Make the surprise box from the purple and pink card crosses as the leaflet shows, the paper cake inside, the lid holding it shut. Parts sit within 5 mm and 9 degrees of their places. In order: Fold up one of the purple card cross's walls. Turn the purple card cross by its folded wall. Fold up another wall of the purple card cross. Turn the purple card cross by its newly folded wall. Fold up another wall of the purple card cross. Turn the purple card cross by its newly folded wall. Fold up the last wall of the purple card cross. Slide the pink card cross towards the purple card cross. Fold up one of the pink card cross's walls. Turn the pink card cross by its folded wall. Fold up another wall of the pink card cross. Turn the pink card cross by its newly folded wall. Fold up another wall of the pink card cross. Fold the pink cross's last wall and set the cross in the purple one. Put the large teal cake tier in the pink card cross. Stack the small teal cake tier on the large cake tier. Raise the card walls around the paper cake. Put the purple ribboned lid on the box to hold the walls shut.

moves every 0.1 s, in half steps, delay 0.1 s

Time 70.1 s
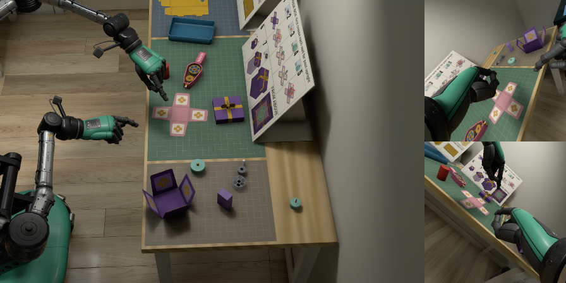C554 R438821485535593510588464531000t533578595i529610622m505540564r490538559l478538555e395785385 L460807519519597486421524556000t533422594i529394624m505460564r490462558l478462555e358765580

R623466533489450526500e525444551 L527534553508450516500
R601472527494464516500e520462561 L519540541506472508500
R575496520496478508500 L511552528504490504500
R554534515 L509560522
R538566511 L507564518
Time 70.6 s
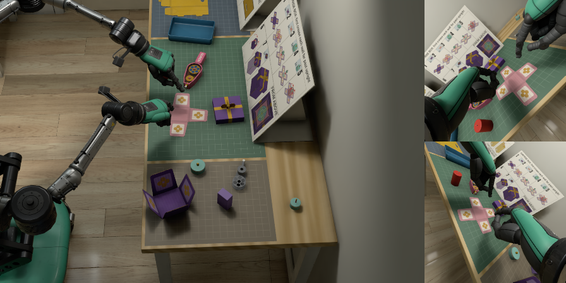C554 R465815492510599509574486566000t533578595i529610622m505540564r490538559l478538555e400773397 L466817532510599497404511524000t533422594i529394624m505460564r490462558l478462555e362764577

R524572507 L506554512
R516556502 L504536506
R508532502 L500518502
R502514500 L498506502
hold
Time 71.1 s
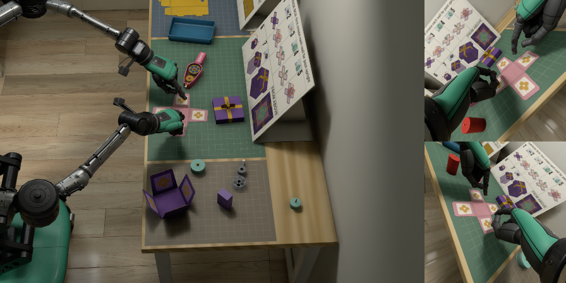C554 R472830494510599509573486567000t533578595i529610622m505540564r490538559l478538555e400779404 L467829534510599497404510524000t533422594i529394624m505460564r490462558l478462555e363768577

L500500500
R500500500
hold
R500506500 L500504502
R500522500 L500520506
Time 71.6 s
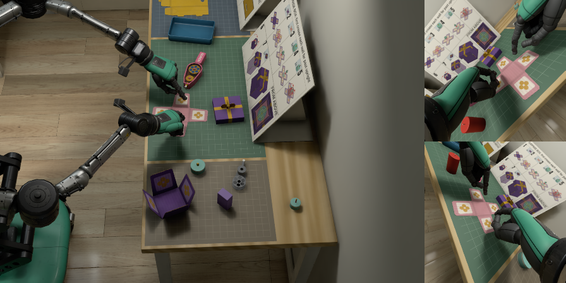C554 R472831494510599509573486566000t533578595i529610622m505540564r490538559l478538555e399780404 L467830535510599498404510524000t533422594i529394624m505460564r490462558l478462555e363768577

R500536500 L500534508
R500536500e498510504 L500536504e504506496
R500528498e498506504 L502528502
R500518498 L500518500
R500510500 L498512500i500497498
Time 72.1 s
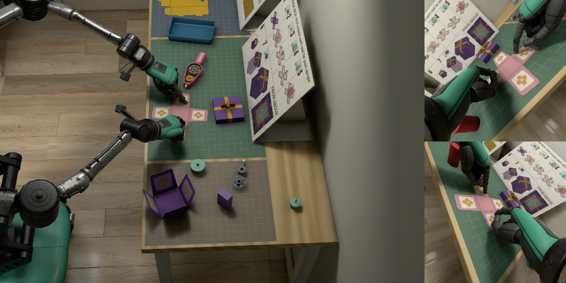C554 R472838494510599509573486567000t533578595i529610622m505540564r490538559l478538555e399782405 L468837536510599497404511524000t533422594i529394624m505460564r490462558l478462555e363770576

L498512500i500496497
R502506500 Li500496497
Li500496497
Ri500498500 Li501496496
R498504496 L496508498
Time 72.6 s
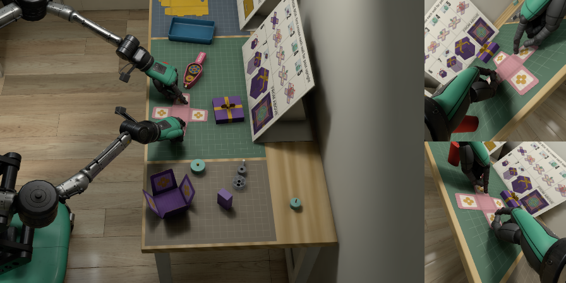C554 R471839494511599510573485566000t533578595i529611621m505540564r490538559l478538555e398783405 L467837536512599497404512524000t533422594i528392623m505460564r490462558l478462555e363770576

R494506484498498504500 L488506488502504504500i501496495
R489506470498494504500 L479502477502510506500i501497496
R485502458496490504500i500497501 L471496469502518508500i501499497
R481502451494488506500i499494503 L467494465504522508500i501500499
R479500447494488506500 L463494461504524508500i500502501
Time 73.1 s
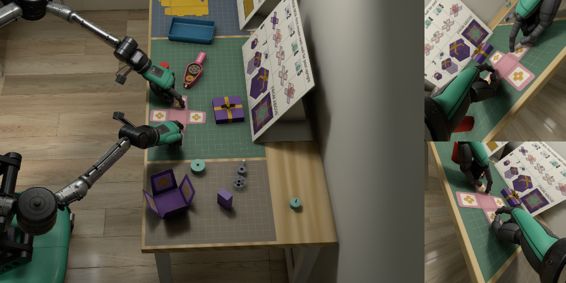C554 R470839489510599510571486569000t533578595i529613619m505540564r490538559l478538555e398783399 L463838532508600497405509531000t533422594i529386617m505460564r490462558l478462555e362770576

R478502445494490506500i499496502 L459496457502520506500i500503504
R476504445i499493503 L455496451502512504500
R471506447i499493503e488494446 L453498449
R473506451i499492503e485492448 L455502451500502502500i500502502
R475506457i499492503 L461502455i500503502
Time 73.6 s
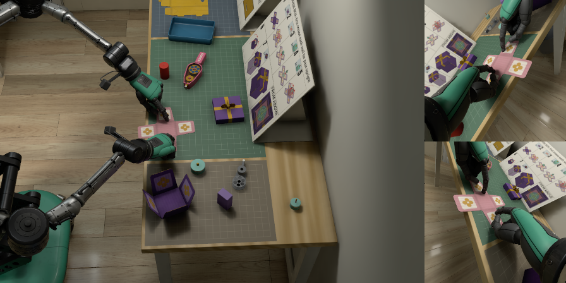C554 R464838476507599508566489574000t533578595i529613620m505540564r490538559l478538555e396783386 L452837520504600499410504544000t533422594i529387620m505460564r490462558l478462555e360769578

R481506467i498491503 L471502465
R487506478i498491503 L481502477i500506503
R492508488i498491503 L488504488
R496508492i498491503
L498504498i501503501
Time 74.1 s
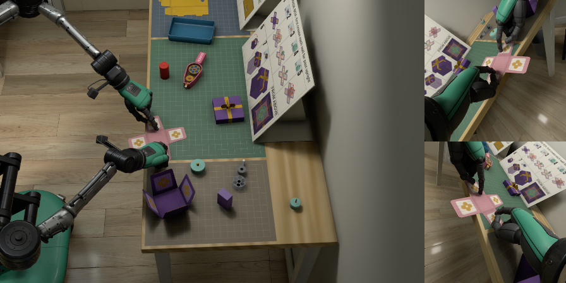C554 R460838469507599508566489574000t533578595i529611621m505540564r490538559l478538555e393782378 L445837512504600498410504544000t533422594i528388621m505460564r490462558l478462555e359770579

hold
Ri498490503
L500504500i501504502
Ri498490504 L500502502502504502500i501505502
L504498504502508502500
L508496508502518502500i501505501
Ri498491503 L516496512502536502500
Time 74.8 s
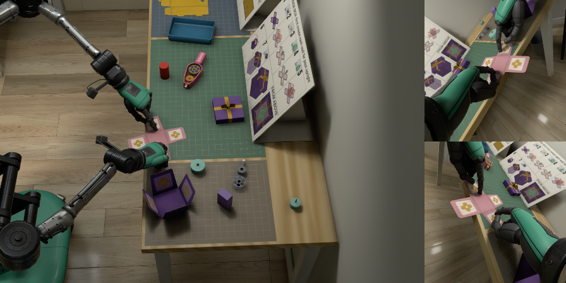C554 R460838469507599508566489574000t533578595i529610621m505540564r490538559l478538555e393782378 L445836512504600498412504546000t533422594i529389621m505460564r490462558l478462555e359769579

Ri498492503 L524498517500550502500i501504501
L527500519500556500500i500504501
L526502517500552500500e527510481
Ri498492502 L518504510500536500500i499502500
L510506504500518500500i499501500
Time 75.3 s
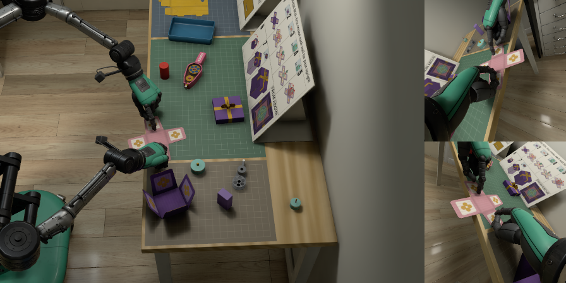C554 R460838469507599508566489574000t533578595i529611622m505540564r490538559l478538555e393782377 L451836516502600497437503578000t533422594i530393622m505460564r490462558l478462555e363771576

L504510502500508500500
Ri498490503 L502512502i499502501
L500510500502502500500
L500510500i498502501
Li499501501
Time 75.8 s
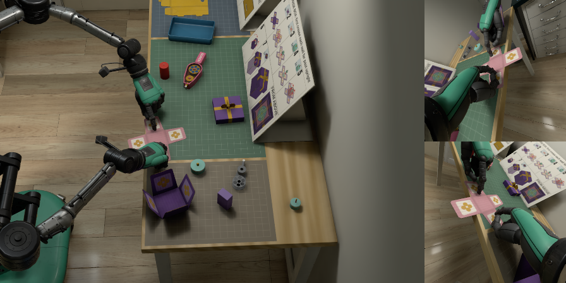C554 R460838469507599508566489574000t533578595i529610621m505540564r490538559l478538555e393782378 L452836517503600496445505583000t533422594i529392622m505460564r490462558l478462555e365772574

hold
R500504496 Li499500500
R500492496
R490480496498504502500
R470476501502512498500 Li498500500
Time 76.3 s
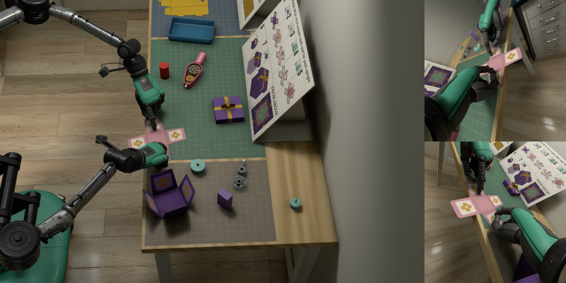C554 R460837469507599508566490574000t533578595i528606623m505540564r490538559l478538555e393782377 L452837517503600495445506583000t533422594i529391621m505460564r490462558l478462555e365772574

R442480506506526494500i500504499
R412490512508542488500i501508498 Li498501501
R394494515510552484500 Li498501501
R395496521513556478500i501504498 Li498500501
R403502529511558474500e495560542
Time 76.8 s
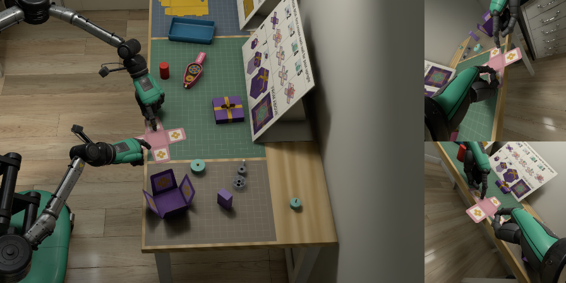C554 R443833470517598510583480552000t533578595i528608622m505540564r490538559l478538555e388786371 L452837517503600495445506584000t533422594i529391621m505460564r490462558l478462555e365772574

R411518544509558472500e506570584 Li499500500
R420536556507556468500e505580620
R442556556503554468500e494580636
R465566553501550470500e482568636
R487578544499540474500e473554617
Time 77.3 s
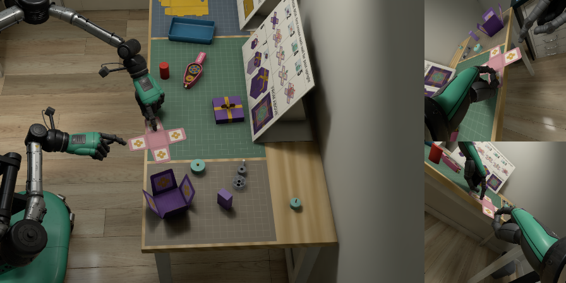C554 R422839481546589502589454504000t533578595i529610621m505540564r490538559l478538555e387805393 L452837517503600495445505583000t533422594i528390621m505460564r490462558l478462555e365772574

R505584534497530480500e467542593
R535560525496518488500e480518563
R557524522e499498536 Li500501500
R548490513e510488512
R520470503e512486496 Li500502500
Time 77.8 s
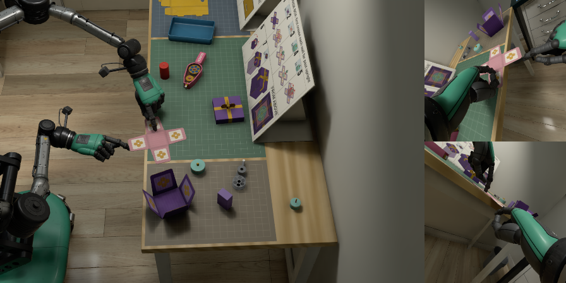C554 R427854489558580489579441485000t533578595i529610621m505540564r490538559l478538555e382813414 L452837517503600495445505583000t533422594i529389621m505460564r490462558l478462555e365772574

R504458498502498504500 Li499502501
R502458496502496506500
R506458494502488508500i500500501 Li499503501
R512458490502482512500 Li499502501
R520454487501474520500 Li499503501
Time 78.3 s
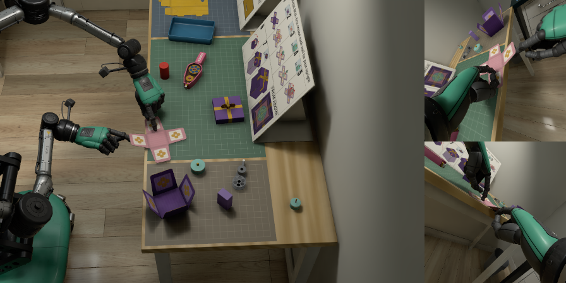C554 R429844489555583492582444487000t533578595i528610621m505540564r490538559l478538555e385809410 L452837517503600495445505583000t533422594i529389621m505460564r490462558l478462555e365772574

R528454483499466526500i501501499e524460431
R538458483499462530500i501500500e524454427
R546464483497460534500i500502499e518452434 Li500503502
R550476487495464534500e515458454
R552484493495472532500e515462478
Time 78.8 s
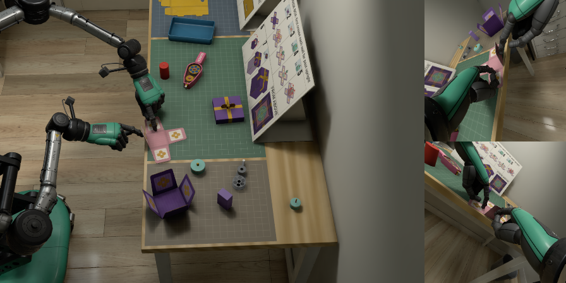C554 R437834486534594504593465514000t533578595i529609622m505540564r490538559l478538555e391799394 L452837517503600495445505583000t533422594i529390621m505460564r490462558l478462555e365772574

R548500501495482528500
R542508507495492522500 Li499501501
R528520509496498516500 Li499501500
R518522504498500510500
R510524502 Li500501500
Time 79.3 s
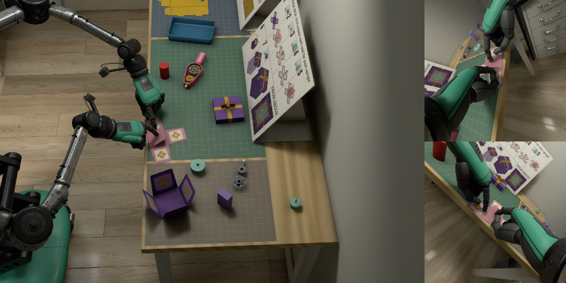C554 R447834486511599503595488529000t533578595i529610621m505540564r490538559l478538555e394793394 L452837517503600495445506583000t533422594i529390622m505460564r490462558l478462555e365772574

R504520500 Li499503501
R502514500
Ri501499500
R502512498498500504500 Li500503501
hold
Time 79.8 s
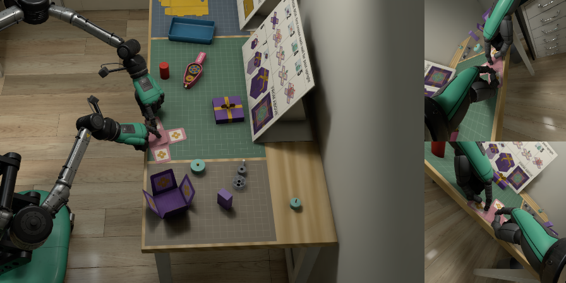C554 R448837487511599504595488529000t533578595i528611621m505540564r490538559l478538555e393794395 L452837517503600496445505583000t533422594i528390621m505460564r490462558l478462555e365772574

hold
R502510500i501498501 Li501503501
R502508500
R502494500496502508500i501497501
R504472500494500514500
R506444500493500520500
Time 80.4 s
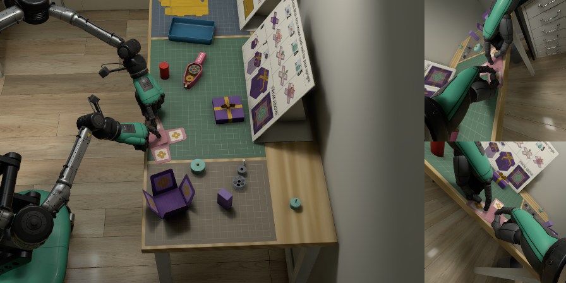C554 R448836487508600503595491529000t533578595i530610621m505540564r490538559l478538555e394794395 L452837517503600495445505583000t533422594i529390621m505460564r490462558l478462555e365772574

R506424498493500522500i499500500e521452521
R504426498494500518500i499501500
R502444496494500514500 Li499504501
R492480496498500510500
R482508494
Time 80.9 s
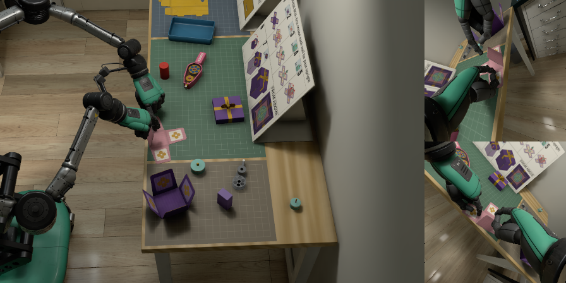C554 R449820486493600498595508529000t533578595i529610621m505540564r490538559l478538555e398785400 L452837517503600495445505583000t533422594i529390621m505460564r490462558l478462555e365772574

R472524489 Li499504502
R466522489 Li499505502
R458516489
R456508487 Li499504502
R466498489
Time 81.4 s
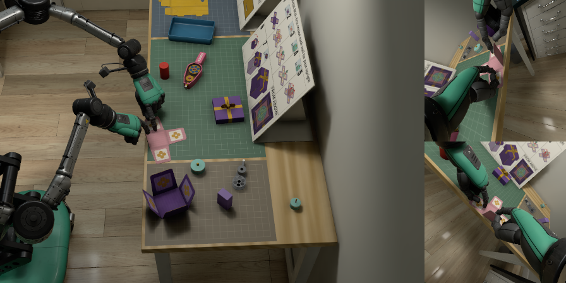C554 R440824483492600498595508529000t533578595i529610621m505540564r490538559l478538555e396788396 L452837517503600495445506583000t533422594i529390621m505460564r490462558l478462555e365772574

R478488493 L498506500
R490470498 L498490506
R492460498498502498500 L498470510
R462492497502512484500e498498488 L496440508500498498500
R424534494507522466500 L490420498492494494500i500498499
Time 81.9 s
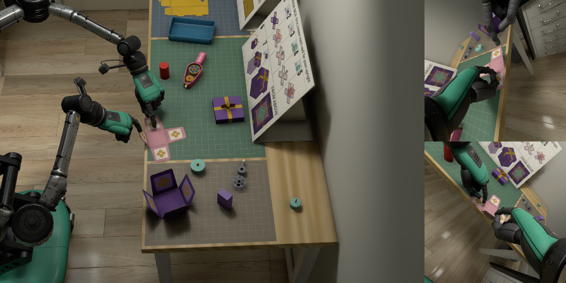C554 R435818482494600498596506528000t533578595i529610621m505540564r490538559l478538555e396787393 L452833518502600496445504583000t533422594i528394623m505460564r490462558l478462555e364771575

R420566494507530456500 L481414465477480481500i501497498
R442578498507532452500 L476422433459466467500
R466588511505532454500 L476444433459468467500
R481594519501532454500e482552566 L483466452471480475500i500499500e466492517
R491592526499530458500e482546580 L493486474484490486500
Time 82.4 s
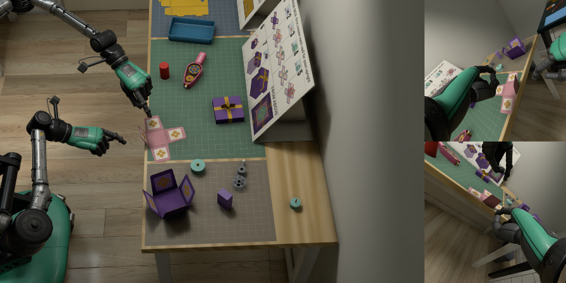C554 R422834481530595501595470503000t533578595i529610621m505540564r490538559l478538555e391798394 L448814507524594477434534567000t533422594i529391621m505460564r490462558l478462555e352768582

R495584526497526462500e476544583
R495566522497520470500 L498502498
R496544516497514478500
R498522508
hold
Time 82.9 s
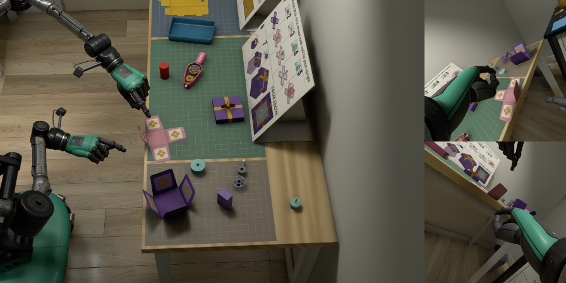C554 R421854487558581489580441485000t533578595i529610621m505540564r490538559l478538555e385809412 L448812504531591471434542562000t533422594i529390621m505460564r490462558l478462555e351767583

R500500500500500500500
hold
R500500500
Lt500505506m500501503
Lt498525522i498501502m500502519r500500501
Lt490561532i496503503m500477551r500500502l501500501
Lt487574522i495504502m501445555r500499505l501500502
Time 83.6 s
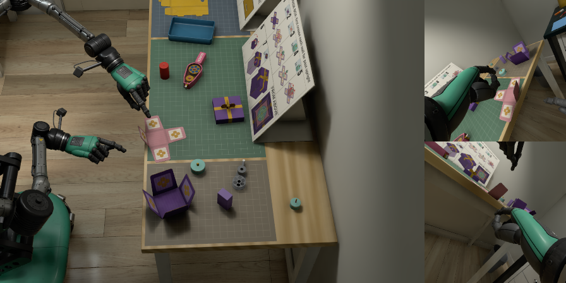C554 R421854487558581489579441485000t533578595i529610621m505540564r490538559l478538555e385809413 L448813504531591472434542562000t532429603i528390622m505462570r490462559l478462555e351767583

Lt486561506m501436536l501499504
Lt490535497m501456510
Lt495516496m500480500
Lr500499501
Lt499497501i500505502m500501500r500498502
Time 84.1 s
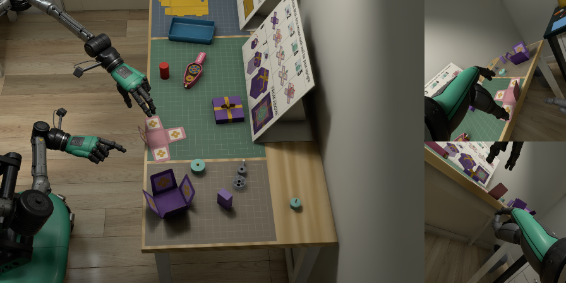C554 R421854487558581489579441485000t533578595i529610621m505540564r490538559l478538555e385809413 L448813504531591472434542562096t516510624i523394624m506396626r490461564l479461559e351767583

L496504494500490500500t499490501i500512502m500509500
L490510488500480500500t500485501i500515501m500512500l500500501
L488510484500474500500t500489500m500511500r500500501
L488512484500472500500i500509499m500512500e498534498
L491514480500462500500t500499498i500511500m500512500e504552492
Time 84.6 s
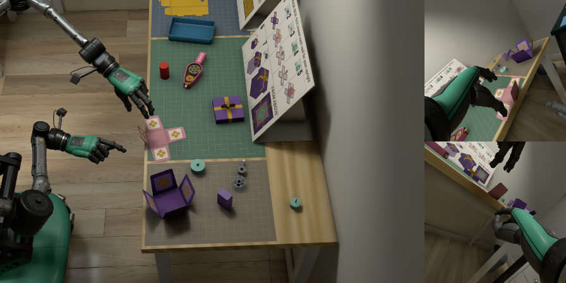C554 R421854487558581489579441485000t533578595i529610621m505540564r490538559l478538555e385809413 L447814502533591475428542556079t515500625i523408626m506404625r490460566l479461560e350768583

L495516472500446500500t500498498i500512500m500512500e525560479
L499512464500434498500t500492500i500512500m500512500
L501510458500428498500t500489500i500512500m500512500
L503508458500428498500t500489500i500507500m500511500
L501508460500434498500t500490500i500505500m500506500
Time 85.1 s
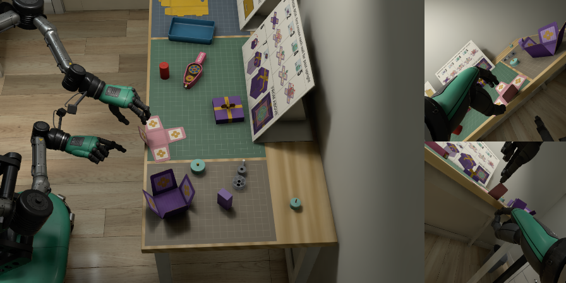C554 R421854487558581489579441485000t533578595i529610621m505540564r490538559l478538555e385809413 L445818495541591494410542513048t515489625i523427625m506425626r490460566l478461560e360783576

L499506468502446498500t500489500i500503500m500504500e570534414
L499504476502460500500t500498499m500503499e552518433
L500502486502476500500t501492498i500506499m500506498r500500498l500499498
L500502494t500496500i500501500m501500500r499500500l501500500
Lt500494499i500502499m500502499r500500499l501500500
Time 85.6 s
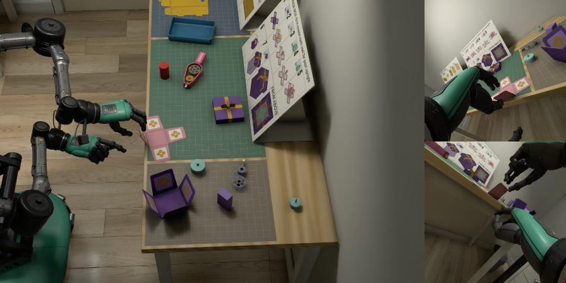C554 R421854487558581489579441485000t533578595i529610621m505540564r490538559l478538555e385809413 L446819488541591511413542475030t515478624i523433625m506434625r490460566l478461560e375791557

Lt501487497i499506498m500505498r500499498l500500498
Lt500501500i500499500m500499500r500500501l500499500
Lt500497500i500501500m500501500r500500499l500500499
Lt499506502i501495501m500495502r500500502l500500501
hold
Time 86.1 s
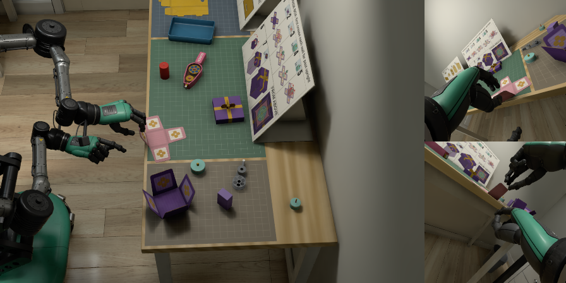C554 R421854487558581489579441485000t533578595i529610621m505540564r490538559l478538555e385809413 L446820488541590512414543473018t515470623i523436624m506436624r490460565l479461559e375791557

Lm500497501
L500502500t500499500m500501500
L502508502t501491499i499503500m500504499r500500499l501500499
L504516504t500499500i500500501m501500500r500501500l501500501
L508522506t500493498i500503499m500503499r500500499l501500500
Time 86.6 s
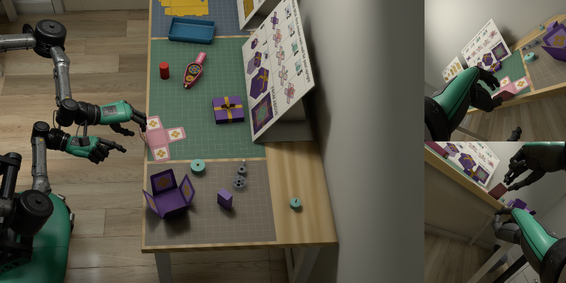C554 R421854487558581489579441485000t533578595i529610621m505540564r490538559l478538555e385809413 L446820488541591512413542473020t515470624i524434625m506435625r490460566l478461559e375792557

L508522504500502500500t499503501i500501500m500500501r500500501l500500501
L506518504t500503501i500501500
L502512502
hold
L500500500
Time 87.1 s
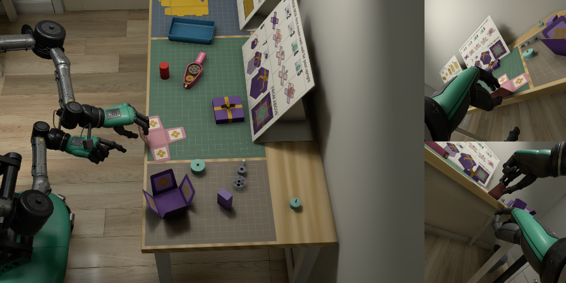C554 R421854487558581489579441485000t533578595i529610621m505540564r490538559l478538555e385809413 L448825489541591512413542474019t515470624i523436625m506436626r490460567l479461560e374793558

Lt500497500i500502500m500504500
Lt500495500i500504500m500506500
Lt500495500i500504500m500506499
Lt500495500i500504500m500506499
Lt500496500i500504500m500505500
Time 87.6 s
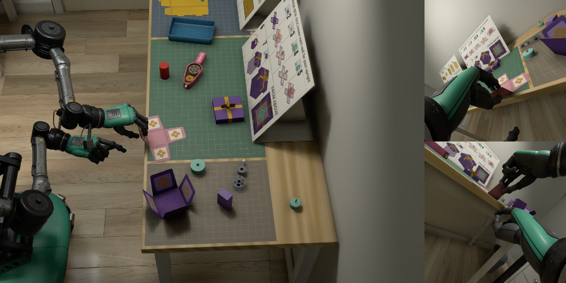C554 R421854487558581489579441485000t533578595i529610621m505540564r490538559l478538555e385809413 L448826489541591512413542474010t515466624i524440625m506442625r490460567l479461560e374793558

Lt500496500i500505500m500505500
Lt500495500i500505500m500505500
Lt500495500i500505500
Lt500497500i500505500
Lt501486494i498506497m499506496r500500498l500500499
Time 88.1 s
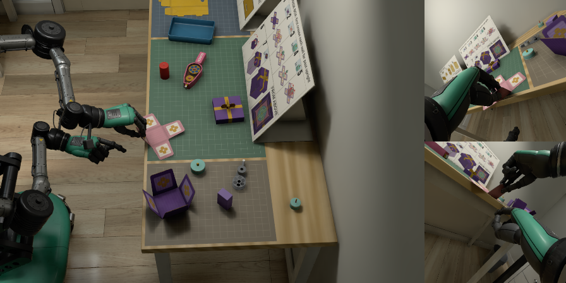C554 R421854487558581489579441485000t533578595i529610621m505540564r490538559l478538555e385809413 L448825489541591512413542474000t515461625i524445626m507448626r490460567l479461560e374793558

Lt503471486i497512494m498513492r500500497l500500497
Lt505462477i496517491m498518488r500500497l501500497
Li496517491r500500497
Lt505464479i497519491m496519489r500500497l501499498
Li498520490r500500497l501500498
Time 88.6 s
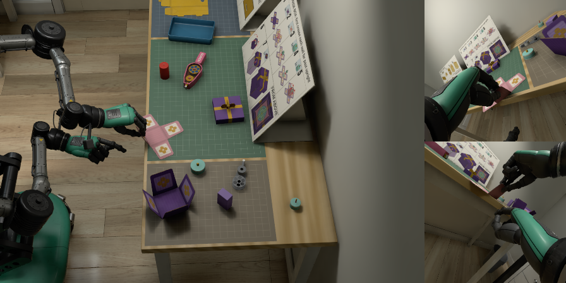C554 R421854487558581489579441485000t533578595i529610621m505540564r490538559l478538555e385809413 L448825489541591512413542474000t516457623i523446625m506449624r490460563l479461557e374793558

Lr500500497l500500498
Lr500500497l500500498
L500500500500502500500t504466481i498518491m498517489l500500498
R500500494500498500500 L498498504500510500500t503472486i499515494m498514492r500499497l500499498
R502500490500494500500e499502478 L498494510500522500500t502476488i499513494m499512493l500499498
